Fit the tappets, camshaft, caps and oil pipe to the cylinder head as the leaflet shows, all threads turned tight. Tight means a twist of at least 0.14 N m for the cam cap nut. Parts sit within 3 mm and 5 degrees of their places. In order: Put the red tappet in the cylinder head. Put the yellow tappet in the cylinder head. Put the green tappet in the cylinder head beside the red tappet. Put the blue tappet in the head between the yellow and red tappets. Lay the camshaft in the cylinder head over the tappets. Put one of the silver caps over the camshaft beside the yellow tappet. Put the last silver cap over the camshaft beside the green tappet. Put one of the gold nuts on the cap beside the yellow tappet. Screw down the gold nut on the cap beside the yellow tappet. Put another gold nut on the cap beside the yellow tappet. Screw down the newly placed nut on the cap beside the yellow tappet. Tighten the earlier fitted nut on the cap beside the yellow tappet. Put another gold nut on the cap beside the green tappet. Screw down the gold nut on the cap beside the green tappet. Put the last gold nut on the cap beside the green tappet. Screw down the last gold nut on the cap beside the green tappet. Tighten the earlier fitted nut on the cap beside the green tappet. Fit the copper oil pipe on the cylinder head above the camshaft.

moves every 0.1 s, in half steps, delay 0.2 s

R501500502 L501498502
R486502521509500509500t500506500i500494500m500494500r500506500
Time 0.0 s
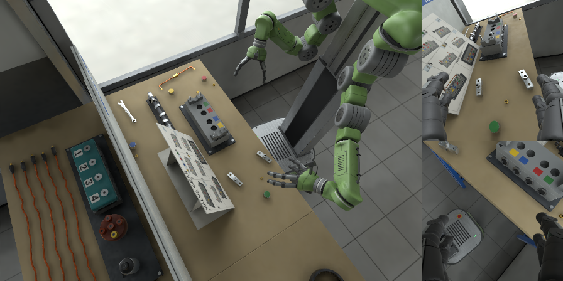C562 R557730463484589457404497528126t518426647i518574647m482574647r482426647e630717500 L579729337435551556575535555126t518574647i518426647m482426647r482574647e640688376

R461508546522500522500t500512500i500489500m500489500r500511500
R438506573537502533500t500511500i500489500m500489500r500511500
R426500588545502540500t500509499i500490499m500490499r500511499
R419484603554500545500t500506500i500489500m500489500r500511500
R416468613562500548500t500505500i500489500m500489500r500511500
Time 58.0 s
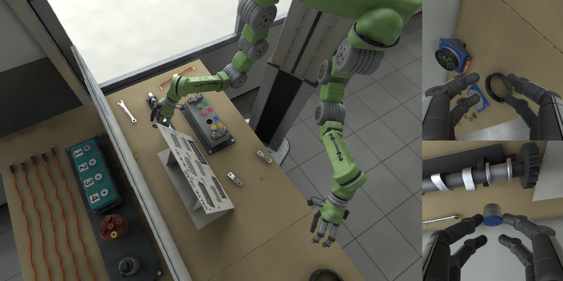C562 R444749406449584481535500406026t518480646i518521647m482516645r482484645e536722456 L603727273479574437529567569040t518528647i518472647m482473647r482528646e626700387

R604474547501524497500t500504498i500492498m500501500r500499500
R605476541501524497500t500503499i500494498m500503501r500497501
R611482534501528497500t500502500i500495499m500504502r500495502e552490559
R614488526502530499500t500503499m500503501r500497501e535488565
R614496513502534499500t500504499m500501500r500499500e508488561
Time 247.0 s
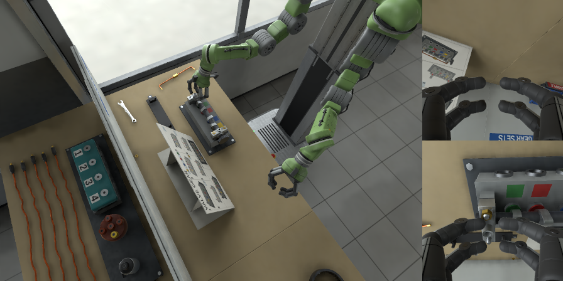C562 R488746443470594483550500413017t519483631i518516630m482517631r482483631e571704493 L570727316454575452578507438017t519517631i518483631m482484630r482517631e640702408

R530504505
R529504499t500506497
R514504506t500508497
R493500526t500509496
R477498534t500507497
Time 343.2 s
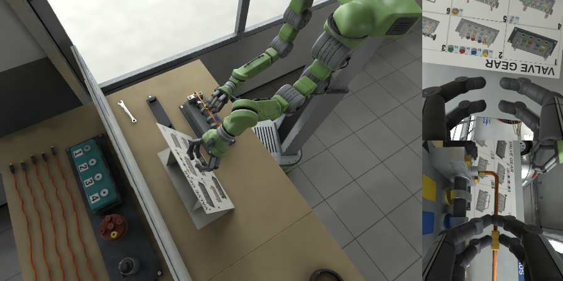C562 R507739418442500419501400500000t519494643i518504643m482515647r482492645e604729516 L493695331442575468556507417017t519517631i518483631m482484630r482517631e581686394

Rt500496502i500504502m500493498r500501500
Rr500501500
Rt500498501
Rt500508497i500490495m500480492r500513495
Rt500518491i500476486m500467483r500525486
Rt500522487i500471480m500461477r500531480
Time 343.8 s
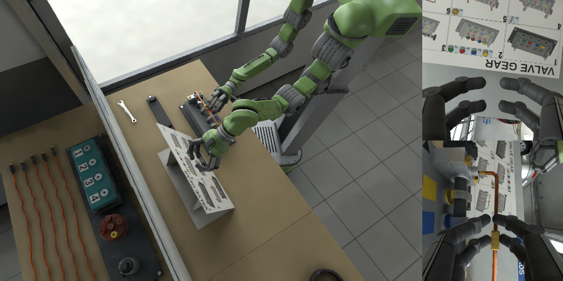C562 R507739418442500419501400500001t519490645i518508645m482517647r482490645e604729516 L493694331442575468556507417017t519517631i518483631m482484630r482517631e581686394

Rt500514492i500479487m500468483r500524486
Rt500507496i500489494m500477490r500515493
Rt500499500i500499500m500487496r500505498
Rt500496501i500504502m500492498r500499500
Rt500496501i500504502r500501500
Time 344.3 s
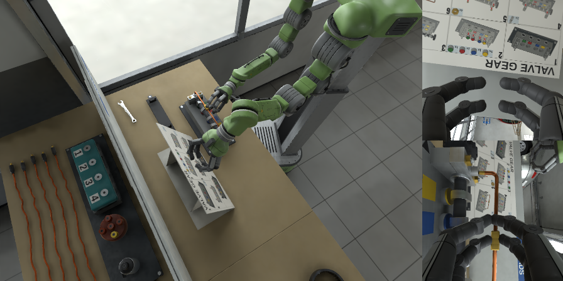C562 R507739418442500419501400500000t519493644i518505643m482516647r482491645e604729516 L493694331442575468556507417017t519517631i518483631m482484630r482517631e581686394

hold
Rt500508497i500490495m500480492r500513495
Rt500518491i500476486m500468483r500525486
Rt500522488i500470480m500461476r500531480
Rt500515492i500479487m500468483r500524486
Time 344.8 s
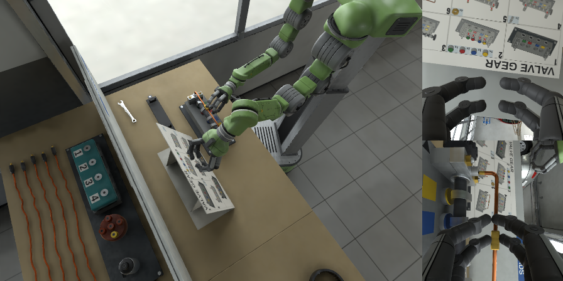C562 R507739418442500419501400500000t519493643i518504643m482516647r482491645e604729516 L493694331442575468556507417017t519517631i518483631m482484630r482517631e581686394

Rt500507496i500489494m500477490r500515492
Rt500500499i500498500m500487496r500505498
Rt500496501i500504502m500492498r500500499
Rr500501500
Rm500492497
Rt500508497i500490495m500480492r500513495
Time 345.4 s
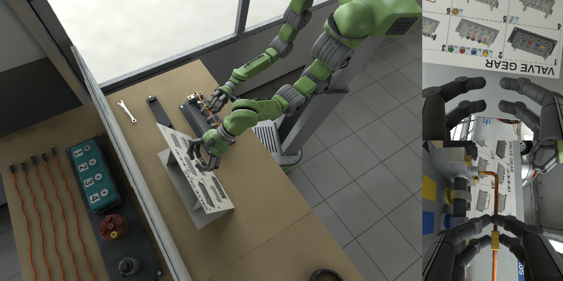C562 R507739418442500419501400500000t519491644i518506644m482516648r482490645e604729516 L493694331442575468556507417017t519517631i518483631m482484630r482517631e581686394

Rt500518492i500476486m500468483r500525486
Rt500522488i500471480m500461476r500531480
Rt500514492i500479487m500468483r500524486
Rt500507496i500488494m500477490r500515493
Rt500499500i500498500m500487496r500505498
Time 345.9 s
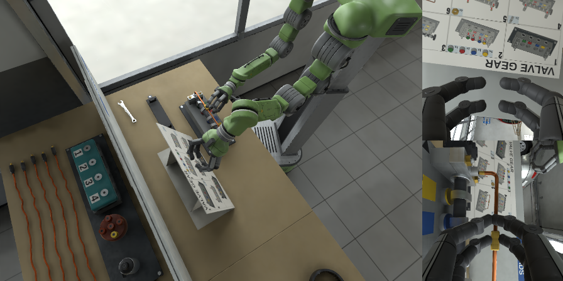C562 R507739418442500419501400500000t519494643i518504643m482515647r482492645e604729516 L493695331442575468556507417017t519517631i518483631m482484630r482517631e581686394

Rt500496501i500504502m500493498r500501500
Rt500496501r500501500
Rm500492497
Rt500508497i500490495m500480492r500512494
Rt500518491i500476485m500467483r500525486
Rt500522488i500470480m500461477r500531480
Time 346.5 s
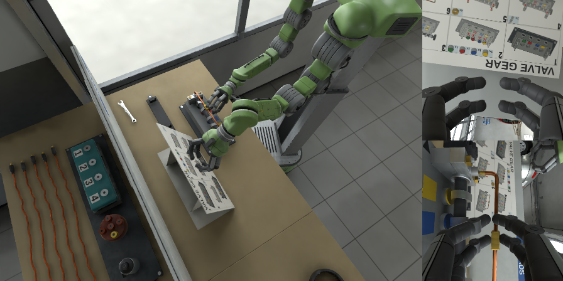C562 R507739418442500419501400500002t519490644i518508645m482517648r482490646e604729516 L493694331442575468556507417017t519517631i518483631m482484630r482517631e581686394

Rt500515492i500479487m500468483r500524486
Rt500507497i500488495m500477490r500515493
Rt500500499i500498500m500487496r500505498
Rt500496501i500504502m500492498r500501500
Rr500501500
hold
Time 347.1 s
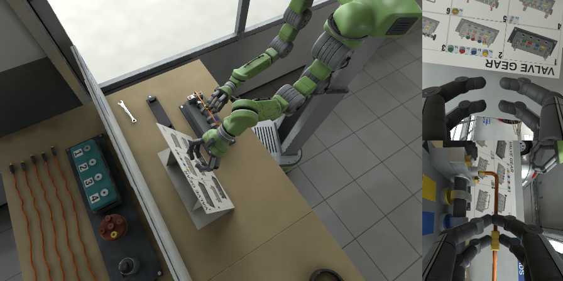C562 R507739418442500419501400500000t519493644i518505644m482516647r482491645e604729516 L493694331442575468556507417017t519517631i518483631m482484630r482517631e581686394

Rt500508497i500490494m500480491r500512494
Rt500518491i500476485m500467482r500525485
Rt500521488i500471480m500461476r500531480
Rt500514492i500479488m500468483r500524486
Rt500507497i500489495m500477490r500515493
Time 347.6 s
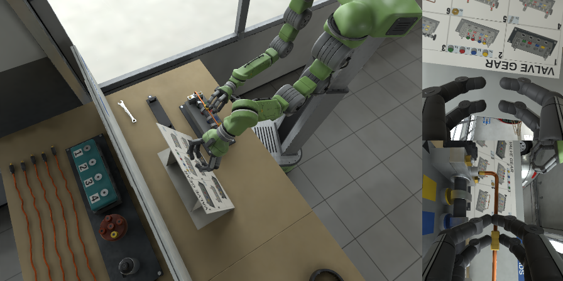C562 R507739418442500419501400500000t519494643i518505643m482516647r482491645e604729516 L493694331442575468556507417017t519517631i518483631m482484630r482517631e581686394

Rt500499500i500498500m500487496r500506498
Rt500496502i500504502m500493498r500501500
Rt500496501r500501500
hold
Rt500508497i500490495m500480492r500512495
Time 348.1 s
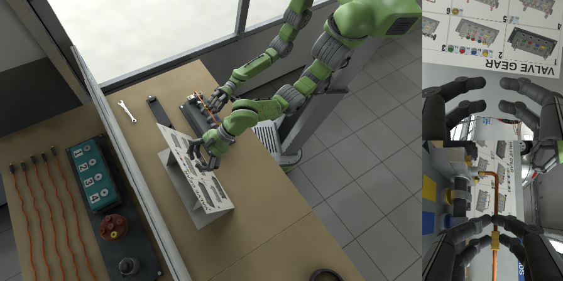C562 R507739418442500419501400500000t519491644i518506644m482517648r482490645e604729516 L493694331442575468556507417017t519517631i518483631m482484630r482517631e581686394

Rt500518491i500476486m500467483r500525486
Rt500522487i500470480m500461476r500531480
R504500503t500515492i500478487m500467482r500525486
R504496503t500508496i500488494m500476489r500516492
R504492503500498500500t500501499i500498499m500486495r500506497
